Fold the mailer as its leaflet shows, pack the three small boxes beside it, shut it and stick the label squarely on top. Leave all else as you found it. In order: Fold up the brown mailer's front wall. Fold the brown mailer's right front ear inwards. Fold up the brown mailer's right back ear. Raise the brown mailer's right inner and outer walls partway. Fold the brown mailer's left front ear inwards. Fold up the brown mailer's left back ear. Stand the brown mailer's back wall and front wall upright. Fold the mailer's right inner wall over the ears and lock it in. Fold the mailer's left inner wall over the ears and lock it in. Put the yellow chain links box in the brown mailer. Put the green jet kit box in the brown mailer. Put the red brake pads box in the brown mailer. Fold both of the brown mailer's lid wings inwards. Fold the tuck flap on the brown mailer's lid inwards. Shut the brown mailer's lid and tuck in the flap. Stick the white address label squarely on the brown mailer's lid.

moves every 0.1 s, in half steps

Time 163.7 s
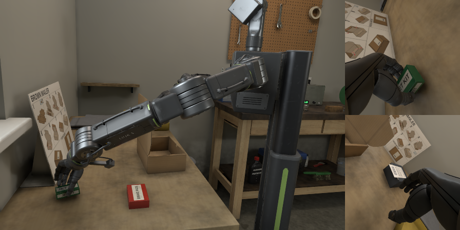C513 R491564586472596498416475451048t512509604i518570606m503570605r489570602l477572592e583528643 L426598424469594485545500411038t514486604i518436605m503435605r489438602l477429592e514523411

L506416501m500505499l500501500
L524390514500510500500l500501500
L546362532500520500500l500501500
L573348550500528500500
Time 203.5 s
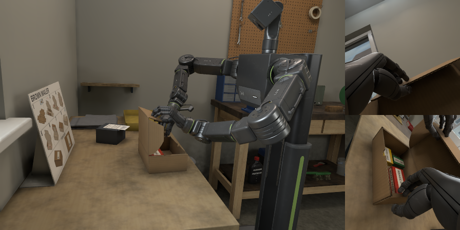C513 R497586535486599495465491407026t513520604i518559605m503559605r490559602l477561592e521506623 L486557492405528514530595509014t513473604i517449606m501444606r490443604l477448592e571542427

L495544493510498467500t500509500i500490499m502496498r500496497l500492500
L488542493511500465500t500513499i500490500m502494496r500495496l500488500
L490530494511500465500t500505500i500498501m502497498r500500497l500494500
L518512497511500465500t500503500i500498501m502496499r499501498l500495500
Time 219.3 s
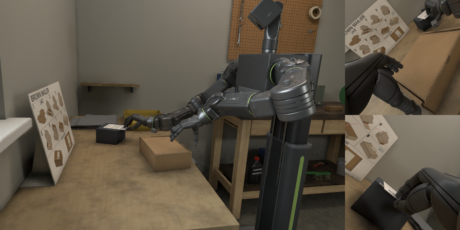C513 R446586556425564513437423510003t513529604i517545606m504546605r489543602l477542592e539563608 L515577487486598510598516488081t513507604i518414605m503413605r489413602l477415587e580522414

Rt501508498
Rr500499499
Rt500508498i500494498
R502498501t501509497i500493497r500498499
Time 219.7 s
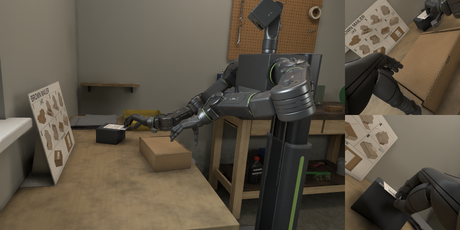C513 R446586556424564513437423510002t513530604i518545606m504546605r489543602l477541592e539563608 L515577487486598510598516488081t513507604i518414605m503413605r489413602l477415587e580522414

R503492502t501510496m500498499r500499500
R506488501t501512496i499492497
R509484501
R512478500t500509497m500498499r501497499
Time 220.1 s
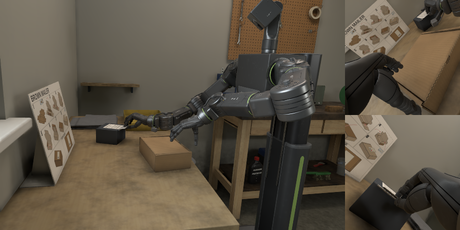C513 R446585556425564513436423510000t513534603i517545606m504546605r489544602l477541592e539563609 L515577487486598510598515488081t513507604i518414605m503413605r489413602l477415587e580522414

R514470499t500507498i500490496r501496498
R517462498
R517456498m500498500
R513446498
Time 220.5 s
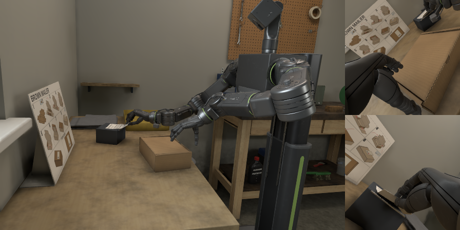C513 R449579556425564513436424510000t513534604i518542605m504545604r490540601l477541592e540562611 L515577487485598510598516488081t513507604i518414605m503413605r489413602l477415587e580522414

R511432497t501508497r500501501e502500504
R513420498i499494498m500497499e509510496
R514418499r500501501l500499500e510512494
R512438500
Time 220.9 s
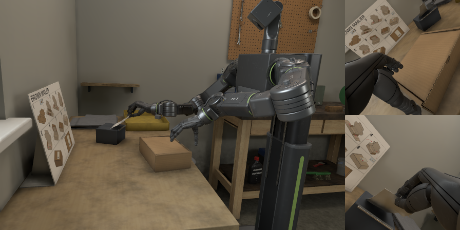C513 R450568555425565513436424510000t513533604i518542605m503544605r490542602l477541592e541563611 L515577487486598510598516488081t513507604i518414605m503413605r489413602l477415587e580522414

hold
hold
R502494501
R502496501499500502500
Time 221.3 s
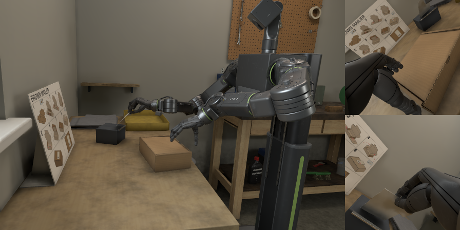C513 R450565555425565513436424510000t513533604i518541605m503544605r490541602l477540592e541563611 L515577487486598510598516488081t513507604i518414605m503413605r489413602l477415587e580522414

hold
Rt501509497m500497498r500499500
R509498496499498502500
R538494471497490505500e524524491
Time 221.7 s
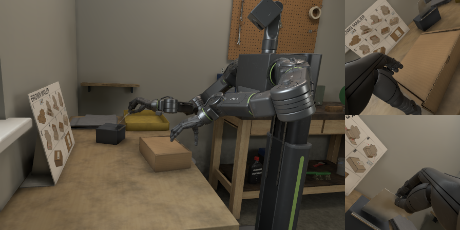C513 R451565555424564513437423511000t513533604i519541605m503544604r490541602l477540592e541563611 L515577487486598510598516488081t513507604i518414605m503413605r489413602l477415587e580522414

R570488444494478510500e539534493
R600488420492470514500e547540495
R614488409490466517500e547534500
R621496404490464517500e543530498
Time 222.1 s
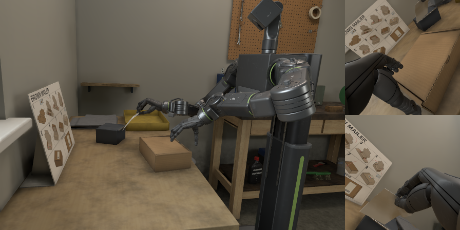C513 R465563543419559499441419505000t513533604i519542605m503544604r490541602l477540592e547568610 L515577487486598510598516488081t513507604i518414605m503413605r489413602l477415587e580522414

R620500401490462517500
R620504401490462517500
R621508400490462517500
R620514401487462518500e538526483
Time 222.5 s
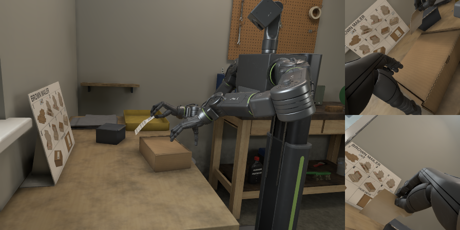C513 R483563527416551480448414498000t513533604i519542605m503544604r490541602l477540592e554573609 L515577487486598510598516488081t513507604i518414605m503413605r489413602l477415587e579522414

R618520405488462516500e533522483
R598528421489468515500
R574534441493474512500
R550540467t502508497i498493497m501496498
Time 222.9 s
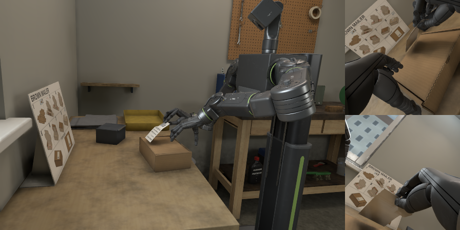C513 R497567515417543464456411495000t513533604i518542605m503544604r490541602l477540592e559576607 L515577487486598510598516488081t513507604i518414605m503413605r489413602l477415587e579522414

R533542487498490503500
R523542500
R519544507
R523548509
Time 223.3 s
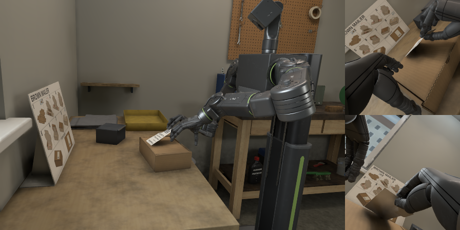C513 R501574514418542461457410494000t513533604i517542605m504543604r490541602l477540592e561577607 L515577487486598510598516488081t513507604i518414605m503413605r489413602l477415587e579522414

R523554511
R522554510
R518550508
R513534505
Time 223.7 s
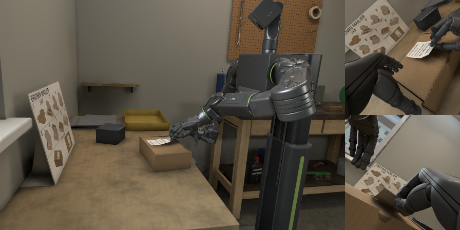C513 R504582515418542461457410494000t513533604i517542605m504542604r490541602l477540592e565578608 L515577487486598510598516488081t513507604i518414605m503413605r489413602l477415587e579522414

hold
hold
hold
Rt501509497m500499499r500498499
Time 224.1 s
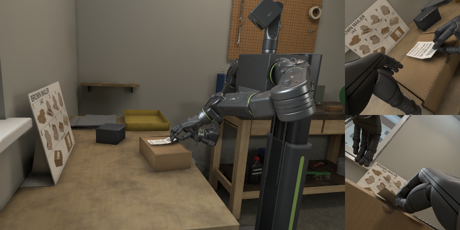C513 R505584516418542461457410494000t513533604i517542605m504542603r490541602l477540592e565578608 L515577487486598510598516488081t513507604i518414605m503413605r489413602l477415587e579522414

hold
L501500505
R501498505500496500500 L492506525
R501498510500492500500 L481514549500502500500
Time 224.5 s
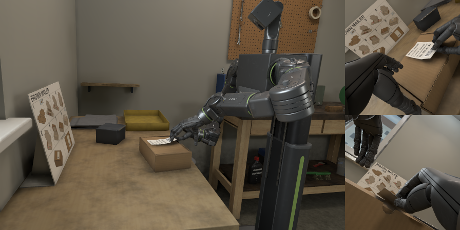C513 R505584516418542461457410494000t513533604i517542605m504542603r489541602l477540592e565578608 L515577488486598510598516488081t513507604i518414605m503413605r489413602l477415587e579522415

R503500511 L470520571
R502500508500494500500 L467524580500504500500
L467524585
L470524580e432530560
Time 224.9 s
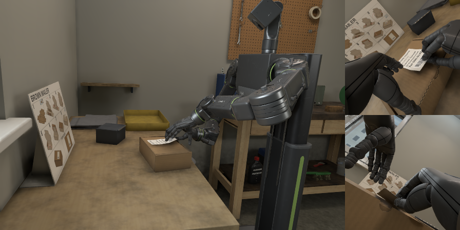C513 R505584517420542458457410492000t513533604i517542605m504542603r489541602l477540592e565577611 L509581500486598511598515486081t513507604i518414605m503413605r489413602l477415587e568527422

L477528559e451526548
L488534537e473522530
L495540516e490522517
R502498501t501507498i500495498m500499500 L501542505
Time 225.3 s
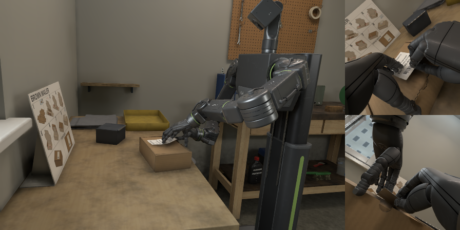C513 R505584517420542458457410492000t513532604i517541605m504542603r489541602l477540592e565577611 L507587506486598511598515486081t513507604i518414605m503413605r489413602l477415587e562531428

R500498500t500502499i500498499r500499500 L502530501500502500500
R499494502t500500499i500501500m500501500r500500499
R497492501t500500499i500503501m500502500r500501500l500502500e490496501 Lm500502502
R496492502t500502500i500502501m500501500r500499500l500501500 L500514500
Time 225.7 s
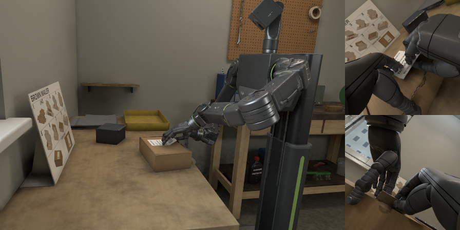C513 R504583517420542458457410492001t513529604i517542605m504543603r489542602l477541592e564577611 L507588506484598511597518486081t513508604i518414605m503412603r489413602l477415587e563533429

R497492501t500502500i500502500m500501500r500501500l500501500 L500514500500500496500
R497492501t500499500i500503500m500503500r500502500l500503500 Lm501503503
R496492500t500492499i500512500m500509501r500510500l499512501
R497492501t500497499i500506500m500504501r500508500l499507500 Lm501504503
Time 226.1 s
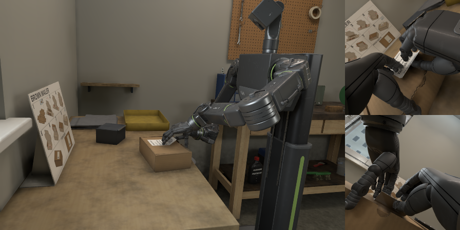C513 R504582516420542458457410492011t513525604i517549605m504549604r489548602l477548592e563576611 L507588506483598511597519486081t513508604i518414605m503412604r489413602l477415587e563533429

R506492506t500493499i500509500m500507501r501508499l500511500
R517492510t500496500i500504500r501506500l500506500 Lm500504503
R527492513t500493500i501507500m499508501r500508500l500509500
R535492516i501504500m499505501r500505500 Lm500504503
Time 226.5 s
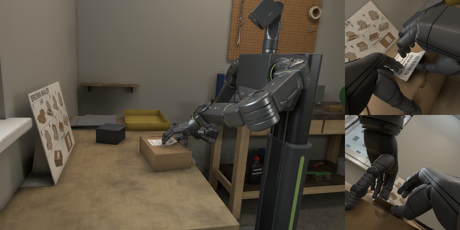C513 R505581517419542458457410492027t513516605i517556605m504556605r490557602l477558592e564576612 L507588506482598511597519486081t513508604i518414605m505414605r489413602l477415587e563533428

R541490517t500497499i500505500m499505501r500505500l500506500 Lm500503503
R542492515m500503500r500502500l500503500
R538494515t500501500i500503500m500504500r500503500l500503500 Lm498503503
R527494518501500498500t500503500
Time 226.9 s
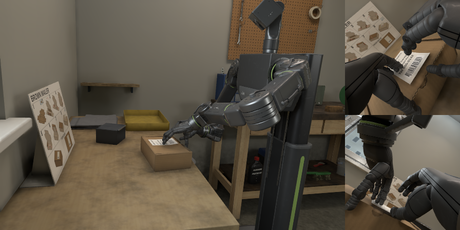C513 R512580520420542458457410492032t513515604i517560605m503560605r490561602l477562592e567576615 L507588507482598511597519486081t513508604i518414605m505412606r489413602l477415587e563533429

R509486547513496494500 Lm498504502
R488472579525490489500t500502500e484444595 L498514499m498504502
R461464602537486485500e466412621 L502504501
R442460610541484482500e452388625 L505488503m497505502
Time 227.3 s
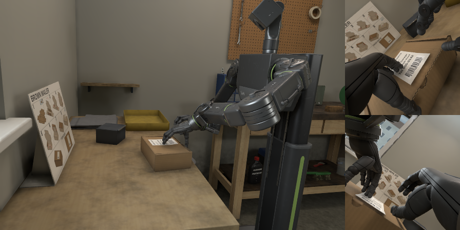C513 R510577531424552460453415479031t513518604i518561605m503561605r490561602l477563592e566570626 L507588507483598511597519486081t513508604i518414605m504412606r489413602l477415587e563533428

R424460606543484481500e447374615 L513470505
R417462602546484481500e447364601 L517452507500498493500t500498501i499501500m499503500r500502500l499500500
R411460596546484481500e450360585 L501452510501488491500m501500498
R411462592543484481500e460364569 L476464514498474487500t500497500i500502500m501497498l500501500
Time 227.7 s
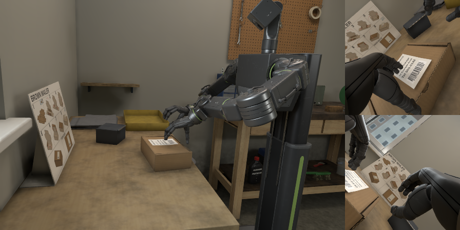C513 R497572547434568469447428455031t513518604i518561605m503561605r490561602l477563592e558550643 L508582508487599511598515488079t513507604i517415605m503416606r489414602l477417588e562530428

R421468579537488485500 L451480516497464485500t500498501m501496499r500502500
R434474561529490487500 L435488515498460483500t500490502i500505501m501500500r500503500e437484563
R459482538 L431492515498458483500t500499500i500502500m500502500r500501500l499499500e434472568
L434492514498460483500t500493501i500504501m500502500r500501500l499498499e437462567
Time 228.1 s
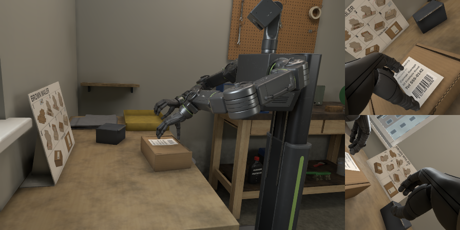C513 R487568556440576476446439442031t513518604i518561605m503561605r490561602l477563592e554535649 L499580510494600508599505509071t513501606i518419606m503415606r490416602l477419589e553528437

L452492511497470489500t501479500i500511501m500505500e452466553
L471492506499482495500t500503499i500499500m500502500
Lt500499500i500501500m500502500
L498498499t499514499i500493499
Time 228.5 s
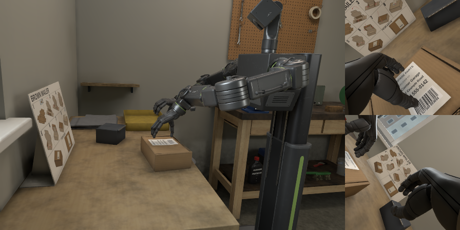C513 R487568557440577476446439442031t513518604i518561605m503561605r490561602l477563592e554534650 L494579511497600506598501519064t513496606i518422606m503418606r490417602l477417588e547524443

Lt500508499i500496499
hold
hold
hold
L504500498
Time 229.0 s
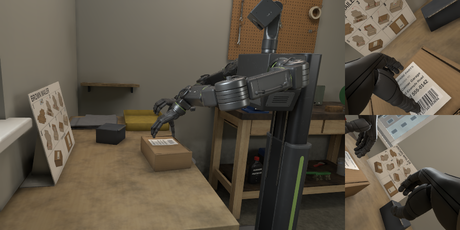C513 R487568557440577476446439442031t513518604i518561605m503561605r490561602l477563592e554534650 L494579511497600506598502519073t513504605i518418605m503418606r490417602l477417588e547524443

hold
R502498497
hold
hold
hold
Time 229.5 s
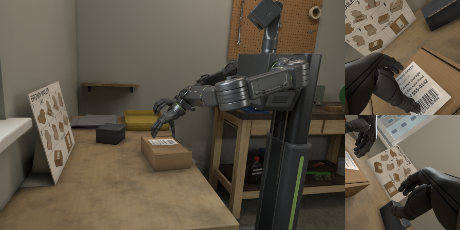C513 R487568557440577476446439442031t513518604i518561605m503561605r490561602l477563592e553534649 L494580511497600506598502519073t513504605i518418605m503418606r490417602l477417588e547524443

L504518500500502500500e496500507
L507534504e493494508
L507542504e493500512
L505536503500502500500e495502509
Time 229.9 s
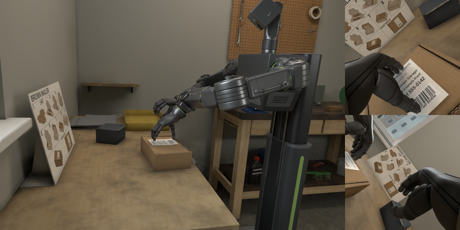C513 R487568557440577476446439442031t513518604i518561605m503561605r490561602l477563592e553534649 L494583512497600506598502519073t513504605i518418605m503418606r490417602l477417588e546523444

L504528500
R503500499 L503522499
L504520498
Lm500500501
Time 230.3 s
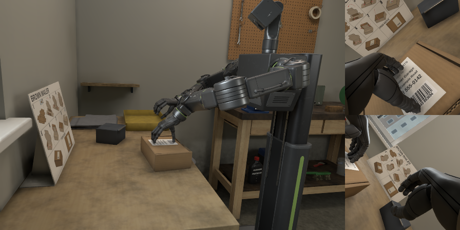C513 R487568557440576476446439442031t513518604i518561605m503561605r490561602l477563592e553534649 L495586512495600506598503518074t513504605i518418605m503417604r490417602l477417588e546524444

hold
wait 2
Lm501500503
hold
Lt499499499
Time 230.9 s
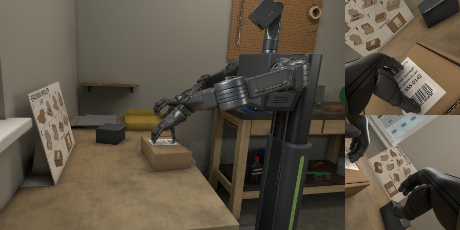C513 R487568557440576476446439442031t513518604i518561605m503561605r490561602l477563592e553534649 L494586512495600505598504518074t513504605i518418605m504418604r490417602l477417588e546524445

L505510496
L518478478503506499500m500500503
L535444456505512503500
L555418426507516509500t500500501
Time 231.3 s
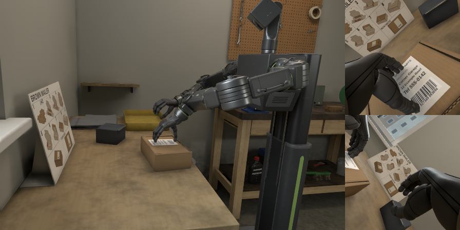C513 R486569557440577476445440442031t513518604i518561605m503561605r490561602l477563592e553534649 L497582509494600507599505515073t512503604i518418605m504417607r490417602l477417588e548523441

L573408404507518511500m500501499e593442381
L584420385505520515500m500500498
L589438376505520515500
L590454370505520515500
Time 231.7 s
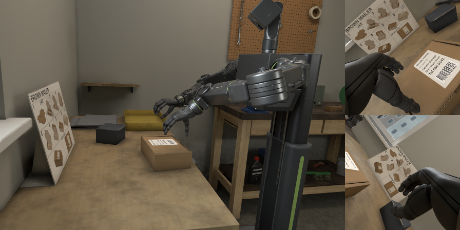C513 R487568557440577476446439442031t513518604i518561605m503561605r490561602l477563592e553534649 L508570492487599511599512505073t512503605i518418605m504418605r490417602l477417588e564515422

L591462365505520515500
L592470364505520515500
L591476365504520514500
L579484384505516512500
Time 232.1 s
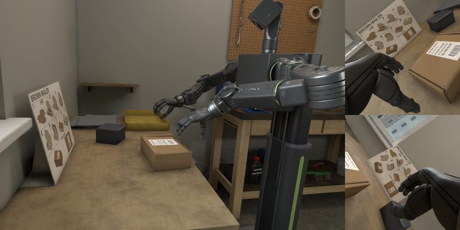C513 R487568556440577476446439442031t513518604i518561605m503561605r490561602l477563592e553534649 L522566471481597515598520495073t512503605i518418605m504417605r490417602l477417588e597512408

L563488409503512511500
L538494443
L519496472
hold
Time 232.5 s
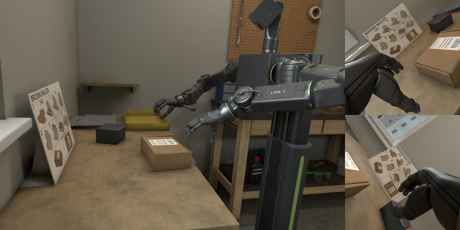C513 R487568556440577476446439442031t513518604i518561605m503561605r490561602l477563592e553534649 L527565462478596517597524491073t512503605i518418605m504417605r490417602l477417588e617511407

hold
hold
hold
hold
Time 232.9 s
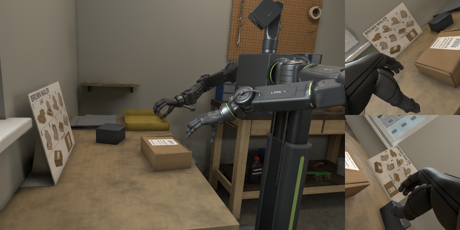C513 R487568556440577476446440442031t513518604i518561605m503561605r490561602l477563592e553534649 L528565462478596517597524491073t512503605i518418605m504417605r490417602l477417588e617511407

hold
hold
hold
hold
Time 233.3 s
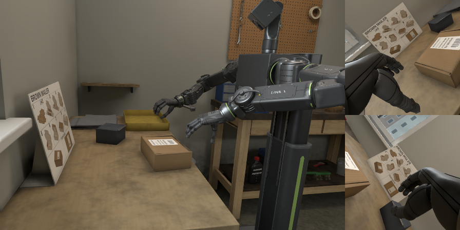C513 R487568556440577476446440442031t513518604i518561605m503561605r490561602l477563592e553534649 L527565462478596517597524491073t512503605i518418605m504417605r490417602l477417588e617511407

done
